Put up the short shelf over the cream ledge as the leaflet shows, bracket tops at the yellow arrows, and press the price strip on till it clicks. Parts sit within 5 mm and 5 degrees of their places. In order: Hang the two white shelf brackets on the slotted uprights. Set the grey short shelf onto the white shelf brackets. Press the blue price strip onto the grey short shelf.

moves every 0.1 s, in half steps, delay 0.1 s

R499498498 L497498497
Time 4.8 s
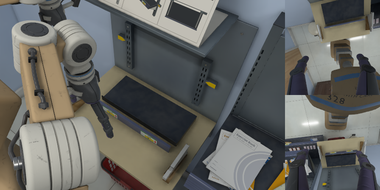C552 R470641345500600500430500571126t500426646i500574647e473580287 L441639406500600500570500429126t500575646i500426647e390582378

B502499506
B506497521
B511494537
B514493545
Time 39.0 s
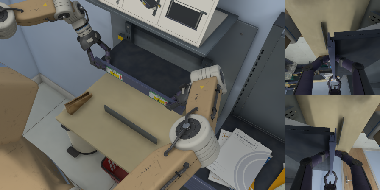C552 R530696396458584535440504420010t500485645i500512645e530629319 L466696444546584470559496580011t500513645i500486645e390629423

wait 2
R497496495t500494500i500507500 L497496495t500506500i500494500
R493480493t500490501i500511501 L493480493t500509501i500492501
R490464487t500490502i500511502 L490466487t500509501i500492501
R482468471503500498500t500495502 L478468476502500496500t500506501i500494501
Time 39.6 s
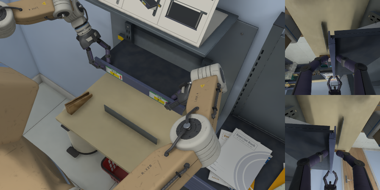C552 R530693396458584535440504420024t500479644i500519645e530628319 L465693444546584470559496580023t500520645i500480645e389628423

R473476456507500496500 L467476462506500494500
R463486440509500492500 L454484448509500495500t500502501
R461492433511500491500e542500413 L447490441510500494500
R458494432512498493500e533502416 L446494439511500491500
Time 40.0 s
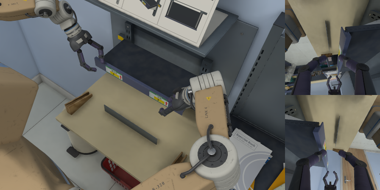C552 R524689386463584540440512421032t500475646i500524647e538625304 L458689435549583475559489580032t500525646i500476646e374625427

R457494435510498494500 L450494442511502491500e421504502
R467496447507498496500 L460496454507502493500e448500497
R477498460505498497500 L470498467504502495500
R487498480 L484498482
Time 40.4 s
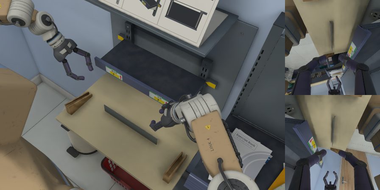C552 R517688374467582546441521422032t500476646i500524647e544626287 L448688425555582482558479579033t500525646i500476646e356626427

R494498494500500500500
hold
hold
R498498497
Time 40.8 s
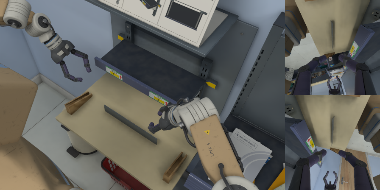C552 R516689373467582547442521422032t500476646i500524647e544626284 L447689424555581482558479579033t500525646i500476646e353626427

hold
L498498497
L498498497
hold
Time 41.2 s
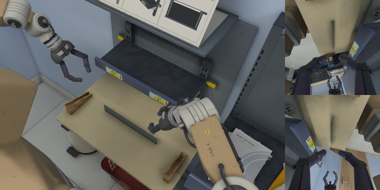C552 R516689373467582547442521422032t500476646i500524647e544626284 L447689423555582481558479578033t500525646i500476646e353626427

hold
hold
hold
hold
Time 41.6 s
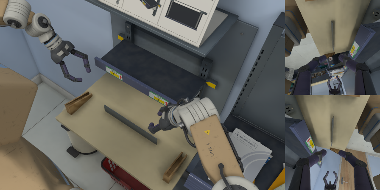C552 R516689373467582547442521422032t500476646i500524647e544626284 L447689423555581481558479578033t500525646i500476646e353626427

done
